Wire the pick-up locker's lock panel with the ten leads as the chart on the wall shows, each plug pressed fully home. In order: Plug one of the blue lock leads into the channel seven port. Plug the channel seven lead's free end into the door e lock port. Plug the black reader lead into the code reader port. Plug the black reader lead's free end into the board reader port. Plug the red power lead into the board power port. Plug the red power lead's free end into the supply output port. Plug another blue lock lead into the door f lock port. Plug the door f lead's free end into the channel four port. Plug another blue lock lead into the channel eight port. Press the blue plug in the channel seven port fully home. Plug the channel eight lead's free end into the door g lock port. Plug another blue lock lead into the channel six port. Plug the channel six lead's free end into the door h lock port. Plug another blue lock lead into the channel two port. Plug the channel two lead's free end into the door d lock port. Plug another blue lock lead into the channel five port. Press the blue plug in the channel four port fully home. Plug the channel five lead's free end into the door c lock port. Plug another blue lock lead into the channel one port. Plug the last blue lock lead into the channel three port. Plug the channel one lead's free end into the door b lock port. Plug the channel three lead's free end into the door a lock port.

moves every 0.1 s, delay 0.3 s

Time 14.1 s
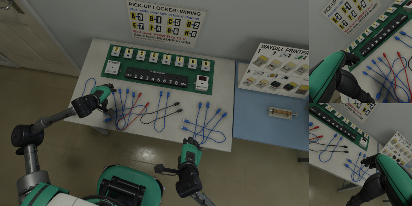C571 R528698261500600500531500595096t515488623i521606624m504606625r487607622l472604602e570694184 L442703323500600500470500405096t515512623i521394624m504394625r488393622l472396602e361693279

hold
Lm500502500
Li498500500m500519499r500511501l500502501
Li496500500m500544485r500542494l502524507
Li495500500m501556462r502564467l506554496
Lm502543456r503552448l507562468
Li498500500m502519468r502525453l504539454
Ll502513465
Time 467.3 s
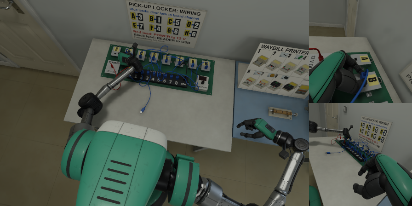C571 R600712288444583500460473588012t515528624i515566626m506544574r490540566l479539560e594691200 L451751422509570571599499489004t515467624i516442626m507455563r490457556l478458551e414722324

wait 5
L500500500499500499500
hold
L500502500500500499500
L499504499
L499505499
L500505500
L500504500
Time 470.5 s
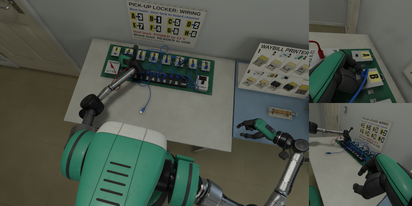C571 R600712287444583500460473588012t515528624i515566626m506544574r490540566l479539560e594691200 L451756422509570571599498490002t516465624i516441626m507455563r490457556l478458551e416723323

hold
L501499500
hold
hold
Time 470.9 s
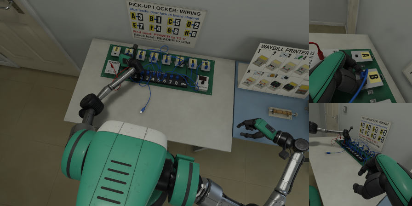C571 R600712288444583500460473588012t515528624i515566626m506544574r490540566l479539560e594691200 L451755422509571570599498490003t515465624i516441626m507455563r490457556l478458551e416723324

L501500500t504470487i506532484m500501500r500500501
Lt502484494i503517492m500500502r500501502l501502502
Lt501500499i500500498m500501506r500501505l501502505
L501499499t500506500i499493499m500501507r500502505l501502508
L500490494t501507501i500493500r500501504l500501506
L498480487t501507501i500494500
L497468480499501500500t501503500i500497500m500500502r500500502l500500502e482494501
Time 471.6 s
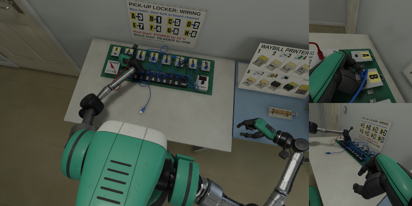C571 R600712288444583500460473588012t515528624i515566626m506544574r490540566l479539560e594691200 L451755422509571570599498489005t515467624i515438625m507456568r490458560l479461556e416723324

L497461477496502501500i499500500m500500502r500500502e480490502
L499458478489509504500t500499500r500500502
L501462480481516507500m500500502r500500502
L504466482477520508500i500501500
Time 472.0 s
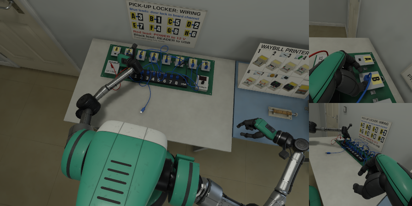C571 R600712288444583500460473588012t515528624i515566626m506544574r490540566l479539560e594691200 L451746416510571570599498488014t515473624i515433625m507456571r490459563l479461559e411723323

L506471483476522508500r500501501
L508477482475524508500m499500501r500501501
L510483480476525508500
L511489479477527507500e501483506
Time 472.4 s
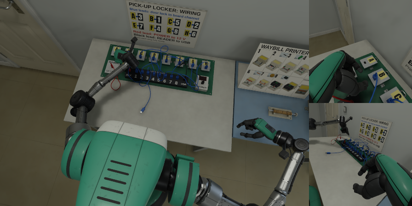C571 R600712288444583500460473588012t515528624i515566626m506544574r490540566l479539560e594691200 L453730406517589542593500463012t515472624i515434625m507456573r490459565l479461560e405714326

L511493479477528507500e502484506
L511495479477528506500e503485505
L512497479478529504500e502481506
L511496480479529503500e498474506
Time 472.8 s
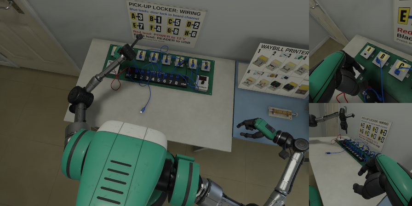C571 R600712288444583500460473588012t515528624i515566626m506544574r490540566l479539560e594691200 L457725396515599503573491432012t515472624i515434625m506456574r490460566l479461560e406707329

L510498481479530503500e497471505
L511499480480530501500e500472505
L512499480480531500500e501474503
L511500480481531498500e503476503
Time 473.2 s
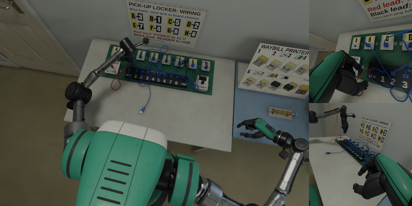C571 R600712288444583500460473588012t515528624i515566626m506544574r490540566l479539560e594691200 L462724386504595468541470414012t515472624i515434625m506456574r490460566l479461560e406698331

L511501480481531497500e505480502
L511501479482531496500e508488502
L512501478482531494500e510492502
L512501478483531493500e510497502
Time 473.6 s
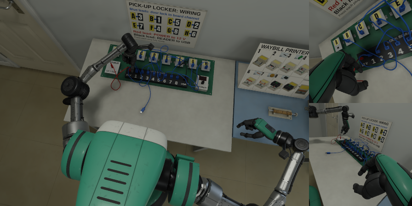C571 R600712288444583500460473588012t515528624i515566626m506544574r490540566l479539560e594691200 L466724377486583446501445416012t515472624i515434625m506456574r490460566l479461560e407688332

L512502478483531492500e510498501
L512503477484531490500e509501501
L512502476484530488500e509504501
L512503475484530487500e508505500
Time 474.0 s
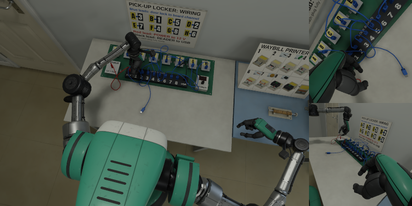C571 R600712288444583500460473588012t515528624i515566626m506544574r490540566l479539560e594691200 L470724367466570437462429441012t515472624i515434625m506456574r490460566l479461560e411686333

L511504475485529485500e507505501
L511504474485528483500e505509500
L511506473486527482500e505515500
L511508473486526481500e504519499
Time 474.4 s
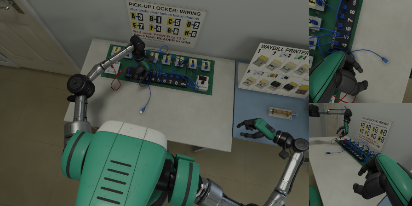C571 R600712288444583500460473588012t515528624i515566626m506544574r490540566l479539560e594691200 L475725358452565441431430480012t515472624i515434625m506456574r490460566l479461560e415687334

L511511474486525480500
L510516475487524478500
L509521477488522477500
L506527480489520477500
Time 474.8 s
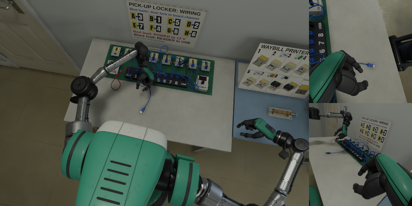C571 R600712288444583500460473588012t515528624i515566626m506544574r490540566l479539560e594691200 L479729347448567447415452522012t515472624i515434625m506456574r490460566l479461560e416694333

L504530484490517478500
L501530486492513481500
L499529488494509486500
L497527490496505492500e495513495
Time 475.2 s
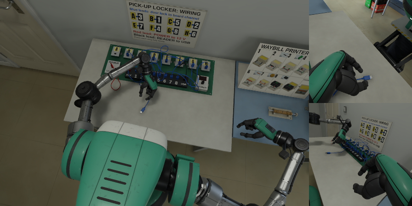C571 R600712288444583500460473588012t515528624i515566626m506544574r490540566l479539560e594691200 L483739339457575450416486552012t515472624i515434625m506456574r490460566l479461560e417706331

L496523492
L497513495
hold
hold
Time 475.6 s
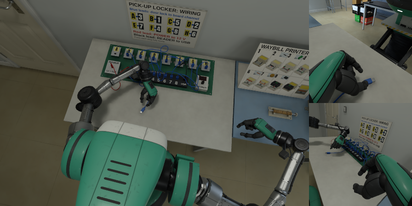C571 R600712288444583500460473588012t515528624i515566626m506544574r490540566l479539560e594691200 L482750335463578449420501560012t515472624i515434625m506456574r490460566l479461560e415712329

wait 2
L498509498501499500500t500503500i500497500
L497518495501498500500t500504500i500496500
L496523494501498500500
L496521494501498500500
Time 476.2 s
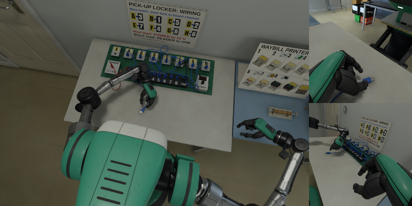C571 R600712288444583500460473588012t515528624i515566626m506544574r490540566l479539560e594691200 L482752334463578449420500560012t515472624i515434625m506456574r490460566l479461560e414713328

L497517495
L497513495
L498507497
Lt499500500
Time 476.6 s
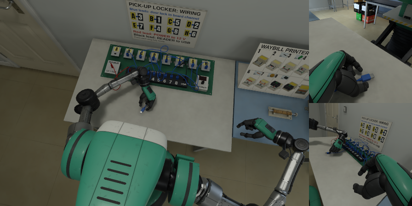C571 R600712288444583500460473588012t515528624i515566626m506544574r490540566l479539560e594691200 L481760332464578449418500558018t515476625i515430625m506456574r490460566l479461560e412716327

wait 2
Lt499495500i500504500
hold
Lt499494500
Lt499494500i500505500
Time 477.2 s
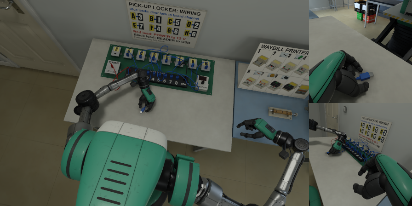C571 R600712288444583500460473588012t515528624i515566626m506544574r490540566l479539560e594691200 L480762331464579450418500557018t516476624i515431625m506456574r490460566l479461560e411717326

L498503500500500500500t498495500
Lt498495500i499505500
Lt498494500i500506500
Lt498494499i500507499
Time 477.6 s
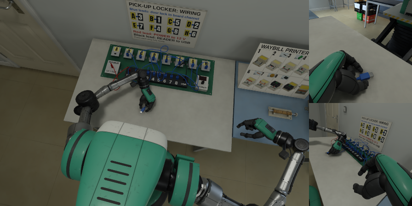C571 R600712288444583500460473588012t515528624i515566626m506544574r490540566l479539560e594691200 L481762331465579449418500557011t517470625i516433626m506456574r490460566l479461560e411718326

Lt498493499i500508499
Lt498493499i500508499
Lt499494498i501507498l500500499
Lt500485494i502516494m500500498r500500498l500500498
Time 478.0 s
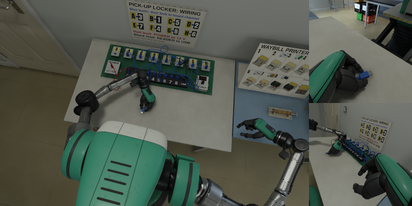C571 R600712288444583500460473588012t515528624i515566626m506544574r490540566l479539560e594691200 L480762331465579449418500557004t517466625i516437626m506456574r490460566l479461560e411718326

Lt501476489i504525489m500500497r500500497l501500497
Lt501474489i504525489
L499503500m500500497r500500497l501499497
Lm500500497r500500497
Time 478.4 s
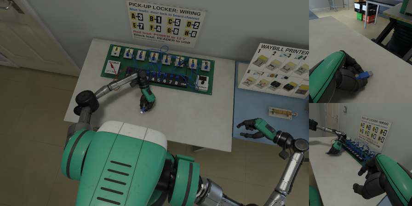C571 R600712288444583500460473588012t515528624i515566626m506544574r490540566l479539560e594691200 L480762331465579449418500557002t517465625i516439626m506456573r490460565l479461559e411718326

Lm500500497l500500498
Lm500500497r500500497l500500498
hold
L499496500m500500497r500499497l500499498
L499484500
L498468504501500499500t502478491i503522491m500500497l500499498
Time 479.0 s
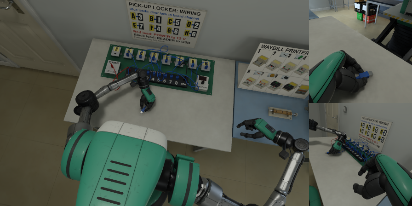C571 R600712288444583500460473588012t515528624i515566626m506544574r490540566l479539560e594691200 L480763331465579449418500557001t517464624i516439625m506456568r490460560l479460554e411718326

L495457510503499498500t502486495i502514495m500500497r499499498l500499498e490481507
L492452517508498497500t502489496i501511496e487475508
L490449522512498495500m500499498l500499499e483473506
L488451527516497493500r500498499
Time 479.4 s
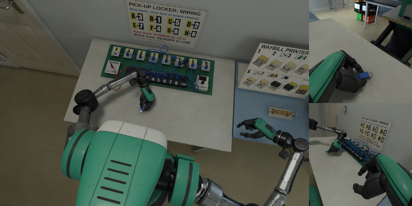C571 R600712288444583500460473588012t515528624i515566626m506544574r490540566l479539560e594691200 L480754332465580450418500557002t515464624i516439625m506456565r490459558l479459552e409713327

L485458533518497492500
L482467538519496492500
L481475541520496492500
L480483543521496491500
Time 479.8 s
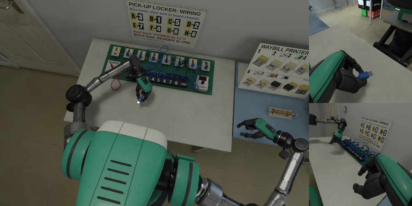C571 R600712288444583500460473588012t515528624i515566626m506544574r490540566l479539560e594691200 L476735342474590465416496553003t516464624i515438625m506455562r490458556l478458551e401703329

L480488544522496491500
L479492544522496491500t502486496i502514496
L480495544523496491500t502487496i502513496e478495490
L480499544523496490500t502485495i503516495e478498489
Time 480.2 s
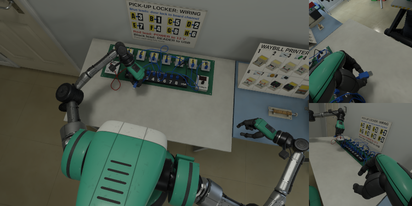C571 R600712288444583500460473588012t515528624i515566626m506544574r490540566l479539560e594691200 L468726360487599492412492547003t516464624i515438625m506455562r490457556l478458551e393698327

L479500543523496490500t502482494i503519494e478501488
L478503543522496491500t502480492i503521492
L478503544522496491500t503478491i504523491
L477505544522496491500t503475490i505525489
